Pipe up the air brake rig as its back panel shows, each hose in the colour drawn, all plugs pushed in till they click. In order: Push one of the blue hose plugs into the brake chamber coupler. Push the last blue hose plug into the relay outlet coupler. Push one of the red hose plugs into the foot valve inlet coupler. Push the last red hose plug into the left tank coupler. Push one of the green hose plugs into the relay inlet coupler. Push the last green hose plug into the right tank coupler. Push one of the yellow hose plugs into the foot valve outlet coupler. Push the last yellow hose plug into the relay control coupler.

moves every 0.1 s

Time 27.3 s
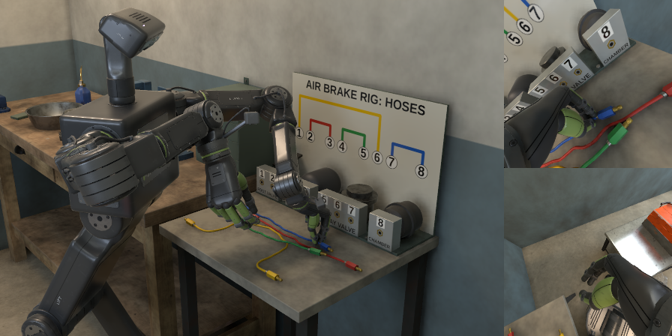C521 R501625527549581531491540409015t515531624i523562625m506562626r490540566l479539560e441581473 L547695628500600500423500436000t516463625i525448626m506449626r490460562l479460555e517607677

Lt507452469r500500497
L500500500i491526486r500499497l500500498
L502495499499497501500l500500498
L504489498498493502500r500499497l500500498
L504487497498488503500l500499498
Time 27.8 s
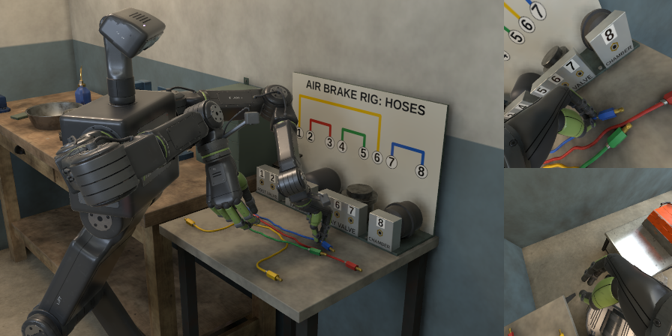C521 R501625527549582531491540409015t515531624i523562625m506562626r490540566l479539560e441581473 L548692628498600498428497431000t516463625i525448626m506449626r490459558l479460552e517606677

L501488495497484504500r500499498
L500491495496482504500
L500492494495482504500r499499499l500499499
L501493494495483504500r499498499
L502495494495483504500
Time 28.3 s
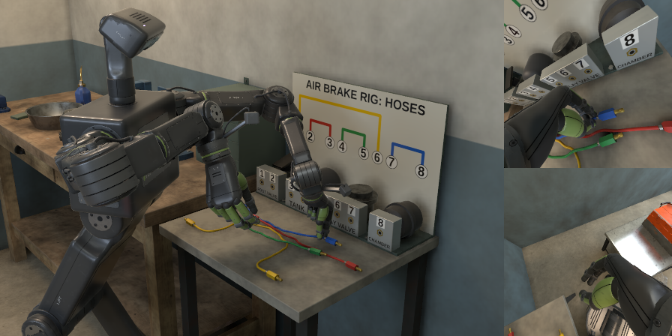C521 R501625527549581531491540409015t515531624i523562625m506562626r490540566l479539560e441581473 L549689624493599490452487413000t516463625i525448626m506449626r490458556l478458551e518606674

L503496494495482503500
L504496493494483502500e502499494
L505496492494483502500
L505496493494483502500
L505496493494483502500
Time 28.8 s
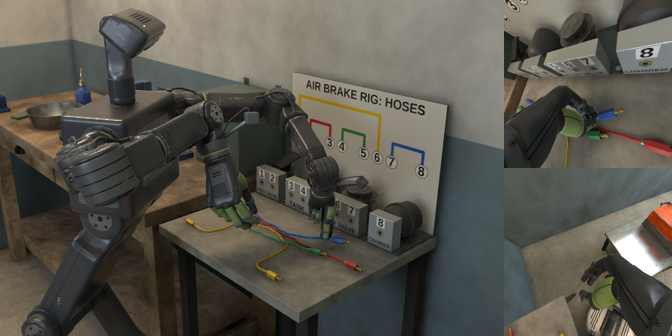C521 R501625527549581531491540409015t515531624i523562625m506562626r490540566l479539560e441582473 L551687620493597477483476404000t516463625i525448626m506449626r490457556l478458551e519606671

L505496492494482501500
L506496491494482501500
L507496492494483500500
L508495492494483500500
L507496491494483500500
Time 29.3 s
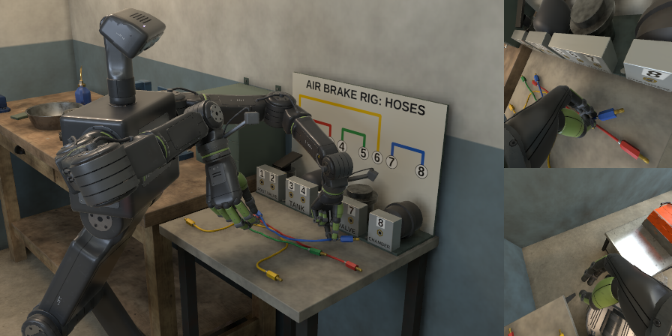C521 R501625527549581531491540409015t515531624i523562625m506562626r490540566l479539560e441582473 L556685614502593464519464408000t516463625i525448626m506449626r490457556l478458551e520608669

L508496491494482499500
L509496491494482498500
L509496491494483498500
L509496491494483498500
L510497492494483498500
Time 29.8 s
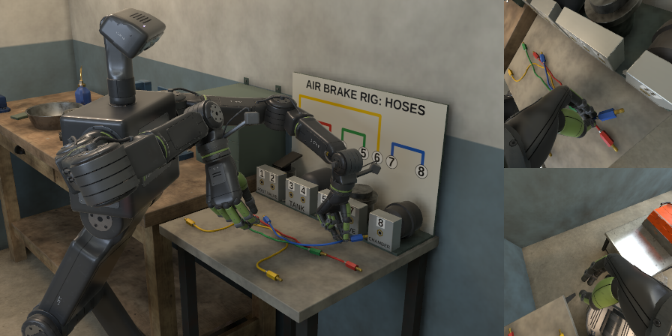C521 R501625527549581531491540409015t515531624i523562625m506562626r490540566l479539560e441582473 L561683609517589458543455422000t516463625i525448626m506449626r490457556l478458551e520610667

L511498493494483497500
L511499495494483497500
L511501498495483497500
L510501500496485497500
L508501501496489497500
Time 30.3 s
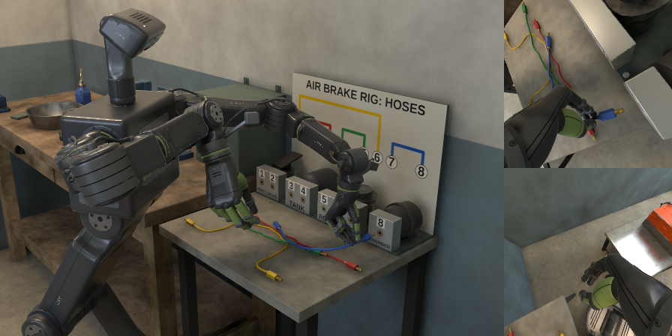C521 R501625527549581531491540409015t515531624i523562625m506562626r490540566l479539560e441582473 L569684606535583458563445445000t515463625i525448626m506449626r490457556l478458551e520612666

L506501502497492498500
L504501503499495499500
L502500502
hold
hold
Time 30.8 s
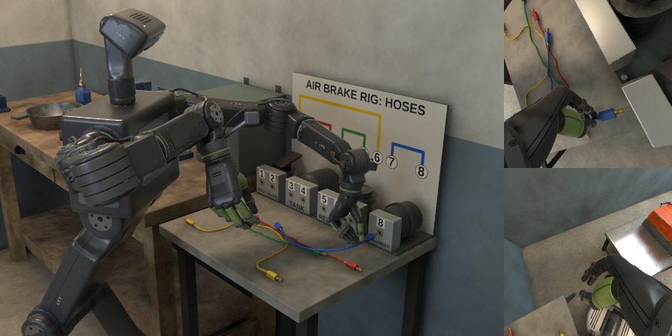C521 R501625527549581531491540409015t515531624i523562625m506562626r490540566l479539560e441582473 L571684607539582458566444450000t515463625i525448626m506449626r490457556l478458551e520613667

hold
hold
L502498501498497501500
L504497501497495503500
L503497501497496503500
L501498501
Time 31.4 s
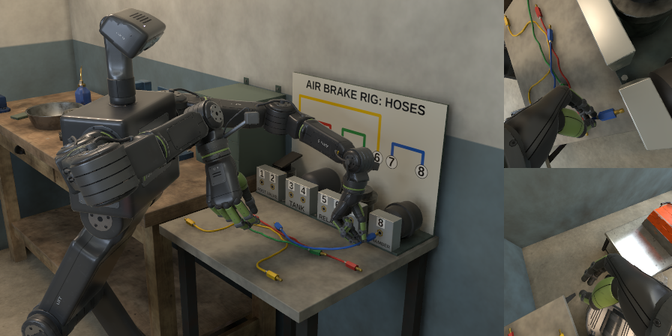C521 R501625527549581531491540409015t515531624i523562625m506562626r490540566l479539560e441582473 L573684607538582457570444455000t515463625i525448626m506449626r490457556l478458551e520613666

L500499501
hold
hold
L499499500500499500500
hold
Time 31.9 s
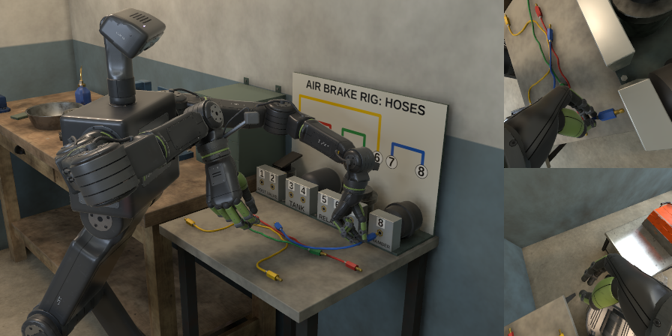C521 R501625527549581531491540409015t515531624i523562625m506562626r490540566l479539560e441582473 L573684607539582458570444456000t515463625i525448626m506449626r490457556l478458551e520613666

hold
hold
hold
L500498502499500501500
L501498503
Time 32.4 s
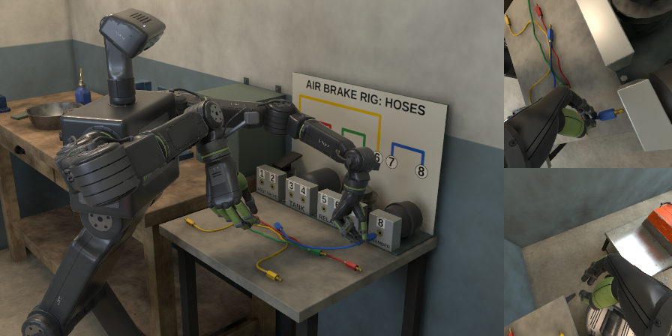C521 R501625527549581531491540409015t515531624i523562625m506562626r490540566l479539560e441582473 L573684608538582457571445456000t515463625i525448626m506449626r490457556l478458551e520613666

L502499504
L503499504
L503499504
L503499504
L503499504
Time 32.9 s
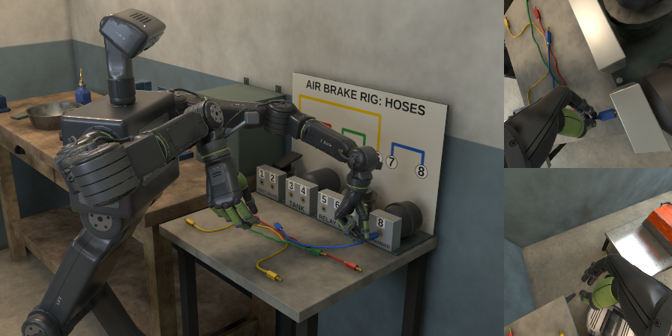C521 R501625527549581531491540409015t515531624i523562625m506562626r490540566l479539560e441582473 L575684609538582457571445456000t515463625i525448626m506449626r490457556l478458551e520614666

L503499504
L503499504
L504499505
L505499507500499500500
L506499508
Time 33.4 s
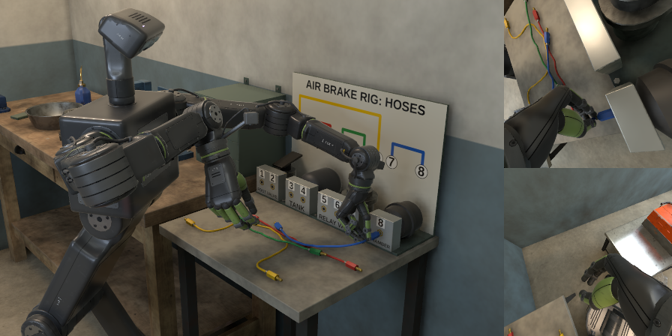C521 R501625527549581531491540409015t515531624i523562625m506562626r490540566l479539560e441582473 L577684610537582457571445456000t515463625i525448626m506449625r490457556l478458551e520614665

L506499509
L505499508
L505498510
L506498511
L508499512
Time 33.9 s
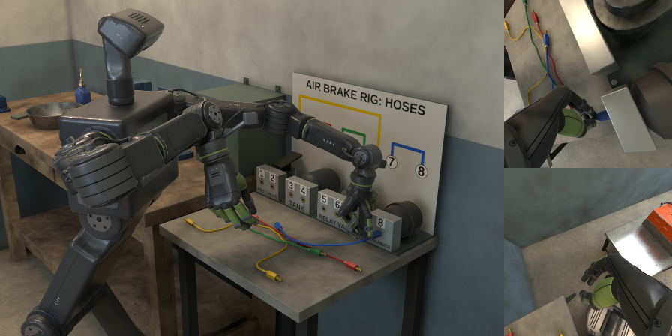C521 R500625527549581531491540409015t515531624i523562625m506562626r490540566l479539560e441582473 L578683611536582456571445456000t515463625i524448626m506449625r490457556l478458551e520614665

L509500513
L510500514
L510499515
L511499517
L512500518
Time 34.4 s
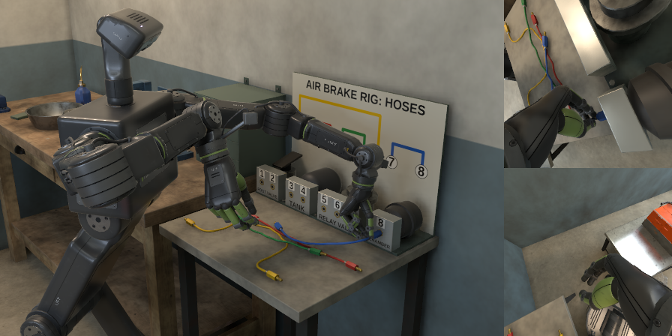C521 R500625527549581531491540409015t515531624i523562625m506562626r490540566l479539560e441581473 L579684613536582455571445456000t515462624i524448626m506449625r490457556l478458551e520614664

L513499519
L513498518
hold
hold
hold
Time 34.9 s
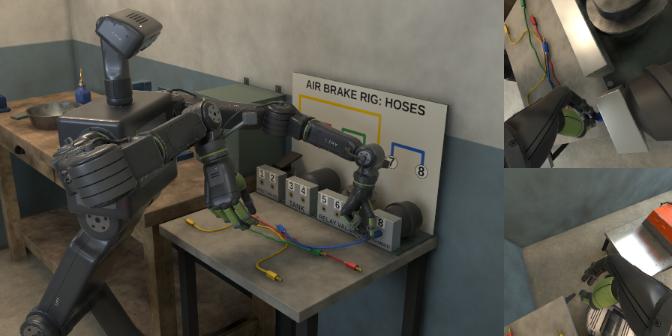C521 R500625527549581531491540409015t515531624i523562625m506562626r490540566l479539560e441581473 L579684613535582455571445456000t515462624i524448626m506449625r490457556l478458551e520615663

L507499513t508454471m498522485
L503499509t505465482i495516492m499514490r500501502l500501501
L501499508t502489495i499499499m500499497r500503506l501501503
L500498507t500505500i499490500m500489500r500502507l501502508
L500497508t500507500i497486501m500488500l501502505
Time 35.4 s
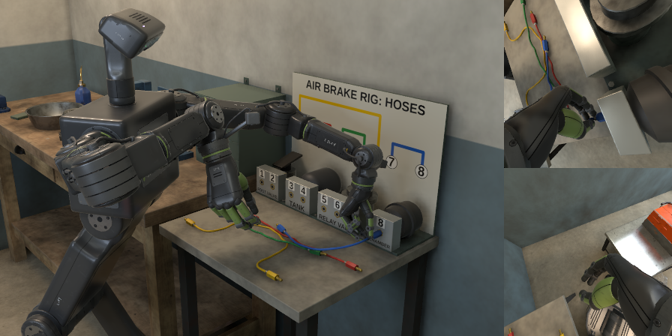C521 R501625527549582531491540409015t515531624i523562625m506562626r490540566l479539560e442581473 L579684613537582456571445457002t513462624i525446626m506445624r490459561l479460554e520614665

L497494509t502509501i498490500m501490501l500501503
L490485507500500500500t502506500i499497499m500496500r500500502l500500502
L484475508501501500500t501502500m501500500r500500502
L478467508503506498500t500499500i500501500m500502500
L473463506505511497500r500500502l501500501
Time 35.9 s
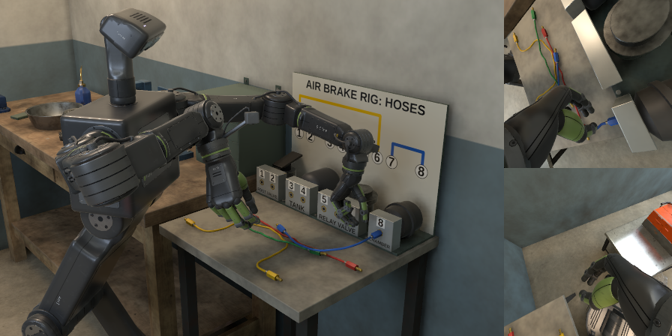C521 R501625528549581531491540409015t515531624i523562625m506562626r490540566l479539560e441582473 L572672618537583457567445451017t515470624i523438625m507437625r490459565l478461559e518609675

L473467502506514497500
L475473498506515496500r500501501e497482509
L477476496507516495500
L477476496507516495500
L476477497506517495500
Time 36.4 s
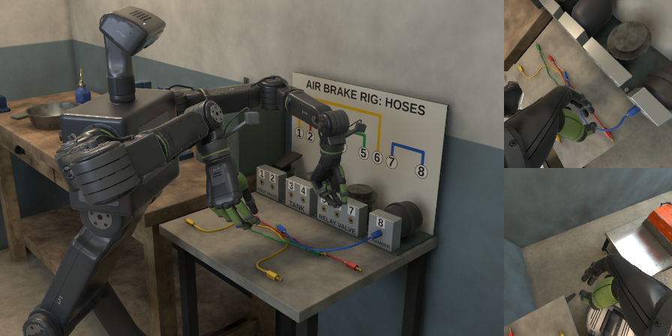C521 R501626527549582531491540409015t515531624i523562625m506562626r490540566l479539560e441581473 L558659617532585457544447428016t515469624i523438626m506438625r490460566l479461559e515599681

L477476497506517494500
L476476496505516493500
L477476496505515493500
L477476496504516493500
L477477497504516493500
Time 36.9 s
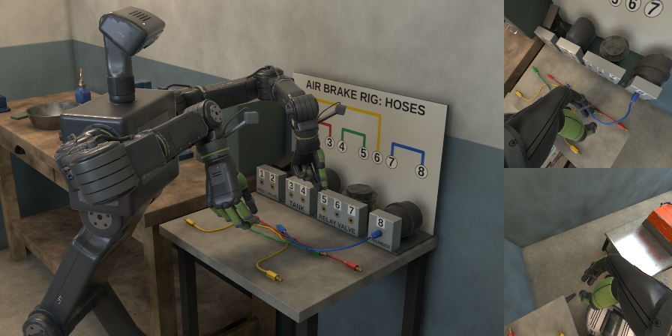C521 R501625527549581531491540409015t515531624i523562625m506562626r490540566l479539560e441581473 L546646615530584455512450414016t515469624i523438626m506438625r490460566l479461559e513593685

L476476497504516493500
L477476497503516492500
L477477497502517492500
L476477497502517492500e493488505
L477476497502516492500e492485507
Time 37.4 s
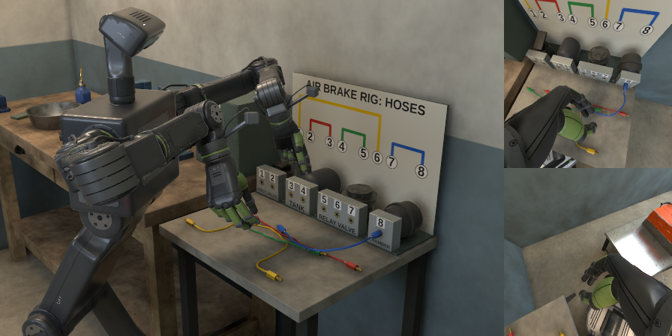C521 R501625527549581531491540409015t515531624i523562625m506562626r490540566l479539560e441581473 L535635613528583451481455413016t515469624i523438626m506438625r490460566l479461559e510587688

L477477497501515492500e493489506
L480480497500513493500e494492506
L485485498500511495500
L491490499500507497500
L494495500500503498500
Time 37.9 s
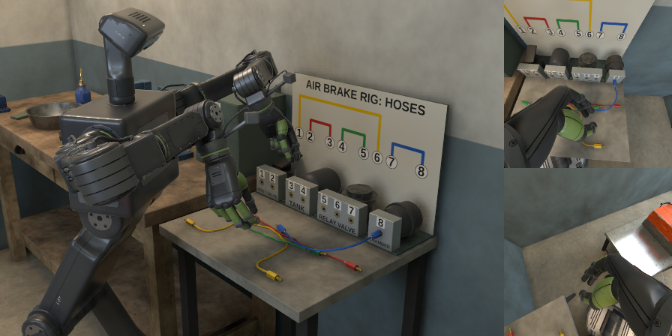C521 R501625527549581531491540409015t515531624i523562625m506562626r490540566l479539560e441581473 L526625612526580446458459419016t515469624i523438626m506438625r490460566l479461559e507582692

L497497500500501499500
hold
hold
hold
B500500502
B500500508
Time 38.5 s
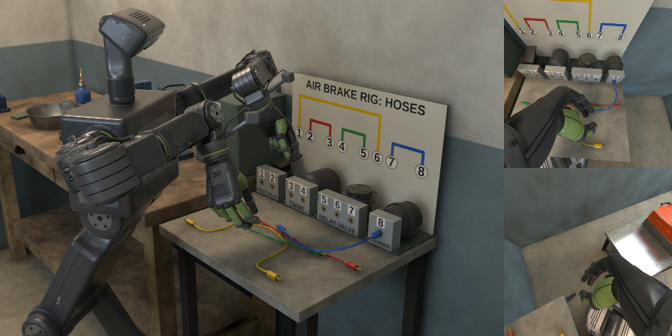C521 R501625528549581531491540409015t515531624i523562625m506562626r490540566l479539560e441581473 L525625612526580446457460419016t515469624i523438626m506438625r490460566l479461559e506582692

B500500518
B500500527
B500500536
B500500544
B500500552
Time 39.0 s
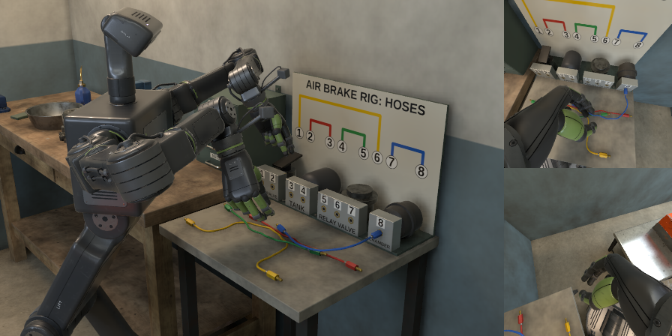C521 R510625539544581537503540408015t515531624i523562625m506562626r490540566l479539560e455581476 L523625626533580450468460414016t515469624i523438626m506438625r490460566l479461559e496582701

B500500559
B500500564
B500500569
B500500574
B500500578
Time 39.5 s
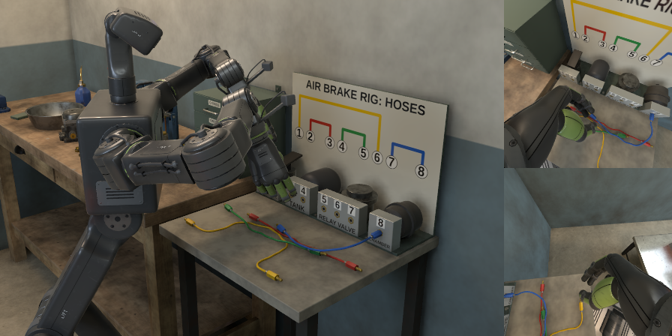C521 R521625562535581546524540412015t515531624i523562625m506562626r490540566l479539560e484581489 L514625649544580459488460409016t515469624i523438626m506438625r490460566l479461559e468582717

B500500580
B500500580
B500500581
B500500581
B500500578
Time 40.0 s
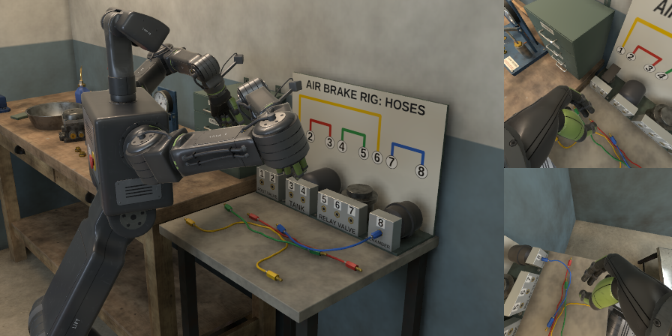C521 R527625598517582555552540425015t515531624i523562625m506562626r490540566l479539560e514581515 L491625679555580476519460410016t515469624i523438626m506438625r490460566l479461559e429582727

B500500575
B500500571
B500500566
B500500560
B500500554
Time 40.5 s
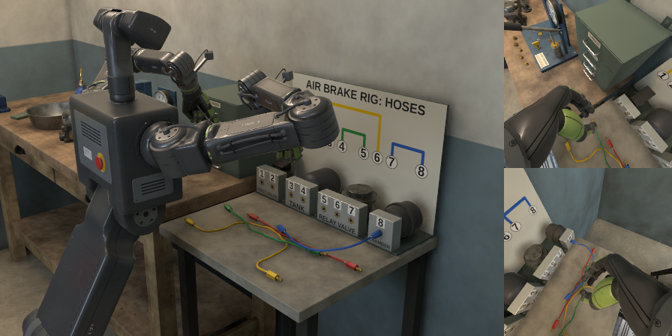C521 R524625626503582558569540440015t515531624i523562625m506562626r490540566l479539560e533581543 L469625695560580490541460418016t515469624i523438626m506438625r490460566l479461559e396582725

B500500546
B500500538
B500500529
B500500520
B500500511
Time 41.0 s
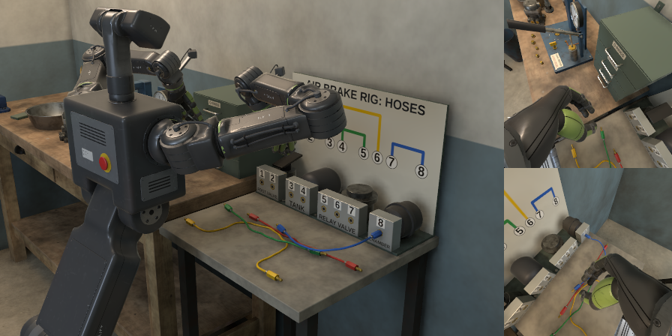C521 R520625638496582558576540449015t515531624i523562625m506562626r490540566l479539560e539581559 L457625700560580497550460423016t515469624i523438626m506438625r490460566l479461559e379582721

hold
hold
hold
hold
hold
R500506500498496500500
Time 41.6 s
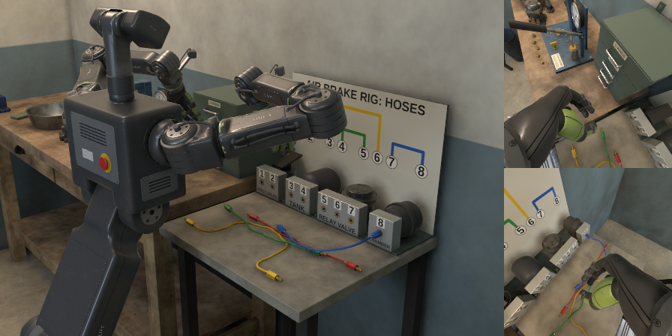C521 R520625638496581558576540449015t515531624i523562625m506562626r490540566l479539560e539581560 L457625700560580497550460424016t515469624i523438626m506438625r490460566l479461559e378582721

R501514500495492500500
R502522500493488499500
R502525501493486498500
R501527501492485498500
R501528501492484498500
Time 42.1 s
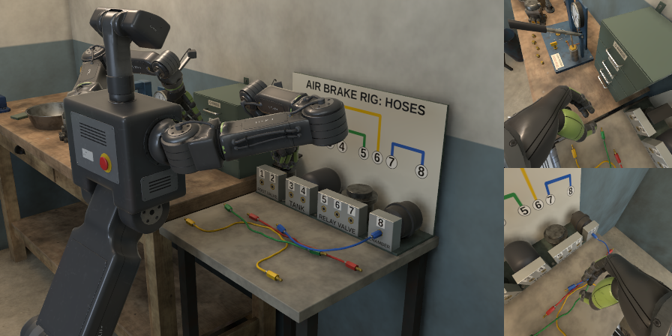C521 R521638639486588545587533462015t515531624i523562625m506562626r490540566l479539560e541587561 L457625700560580497550460424016t515469624i523438626m506438625r490460566l479461559e378582721

R501528502492484497500
R501527501492485496500
R501527502493485496500e501507509
R501528501493485496500
R501527501493485495500
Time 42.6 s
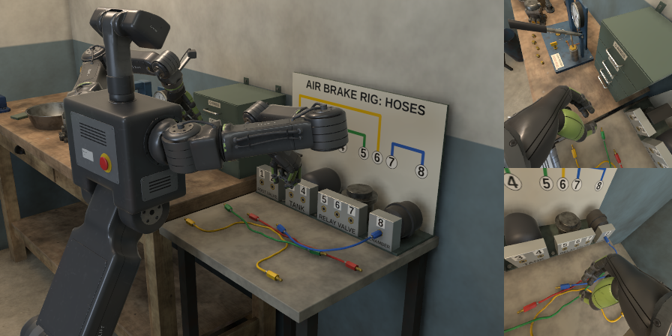C521 R522652639482594528596524483015t515531624i523562625m506562626r490540566l479539560e542592564 L457625700560580497550460424016t515469624i523438626m506438625r490460566l479461559e378582721

R500527501494485494500
R500528502494484494500
R500528501494485494500
R500528501495485493500
R500528501495485493500
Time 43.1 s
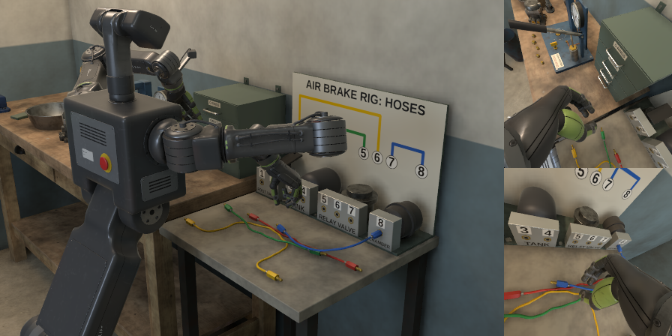C521 R523670640488599510599511512015t515531624i523562625m506562626r490540566l479539560e542598570 L457625700560580497550460424016t515469624i523438626m506438625r490460566l479461559e378582721

R501529501495484493500
R502528501496485493500e499508512
R503525502497487494500e500508510
R504521502498490495500
R504515501499494496500
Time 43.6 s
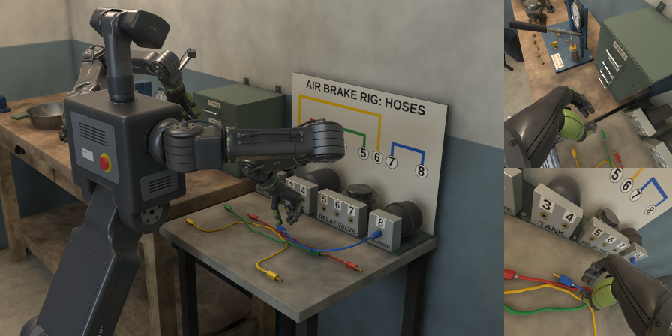C521 R525685641498600500593502536015t515531624i523562625m506562626r490540566l479539560e542604575 L457625700560580497550460424016t515469624i523438626m506438625r490460566l479461559e378582721

R502508500500497498500
R501502500
hold
hold
hold
R496500501
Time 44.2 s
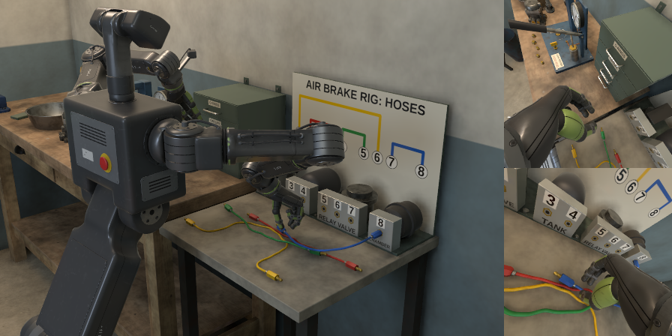C521 R526687641500600500592500539015t515531624i523562625m506562626r490540566l479539560e542605575 L457625700560580497550460424016t515469624i523438626m506438625r490460566l479461559e378582721

R493500503
R491501505
R490501505
R489501506
R488500506
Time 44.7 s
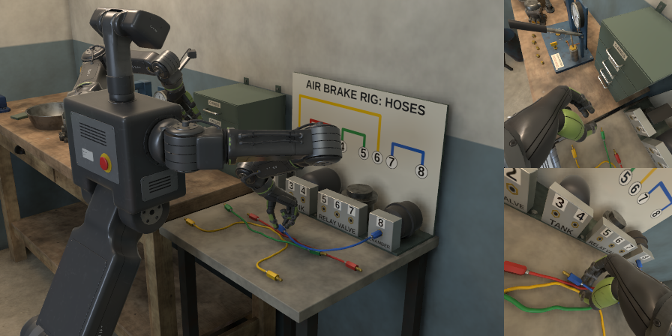C521 R521688644500600500592500539015t515531624i523562625m506562626r490540566l479539560e541607581 L457625700560580497550460424016t515469624i523438626m506438625r490460566l479461559e378582721

R488500506
R489502505
R493505504
R499506504
R504505504
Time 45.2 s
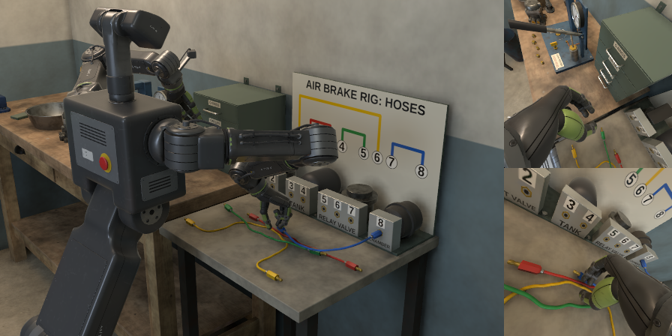C521 R517690647500600500592500539015t515531624i523562625m506562626r490540566l479539560e540609586 L457625700560580497550460424016t515469624i523438626m506438625r490460566l479461559e378582721

R509503503
R511501503
R512500503
R512500504m501502500
R511499504
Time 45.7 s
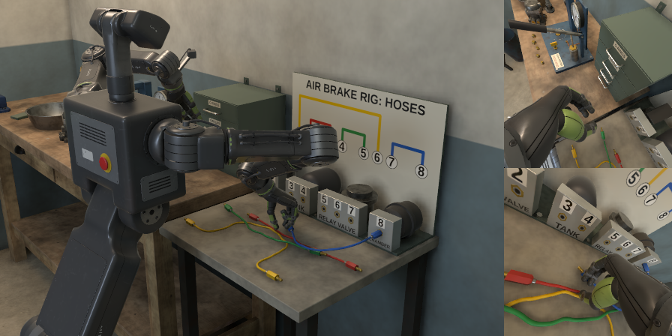C521 R523691650500600500592500539015t515531624i523562625m506561625r490540566l479539560e540609585 L457625700560580497550460424016t515469624i523438626m506438625r490460566l479461559e378582721

R511498504
R510496503
R507493500500502500500
R503491497500503500500
R503493493500505499500m499500500
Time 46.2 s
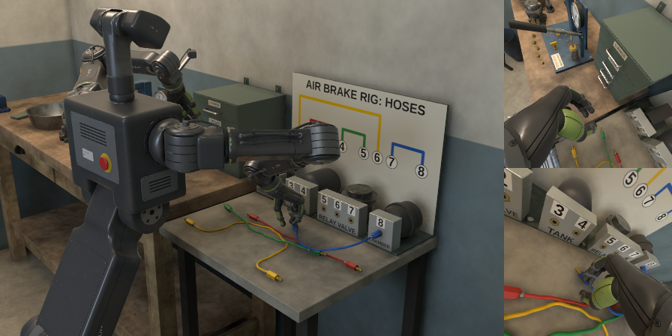C521 R527689651500600500593500537015t515531624i523562625m507563625r490540566l479539560e541607583 L457625700560580497550460424016t515469624i523438626m506438625r490460566l479461559e378582721

R505495489500508499500
R505497488500509500500
R505498488500509500500
R505499490500507500500
R504499492500506500500
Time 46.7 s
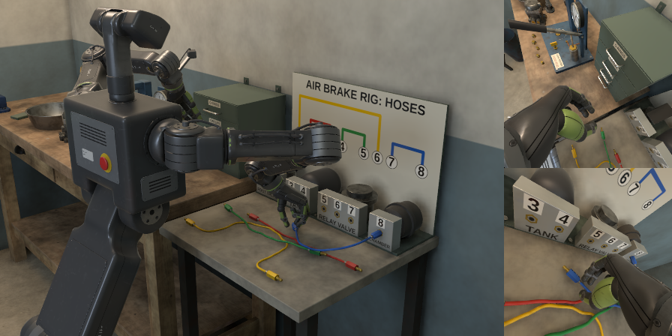C521 R530688646500600500597500523016t515531624i523562625m506563625r490540566l479539560e541607581 L457625700560580497550460424016t515469624i523438626m506438625r490460566l479461559e378582721

R502499494500504500500
R501498496500502500500
hold
hold
hold
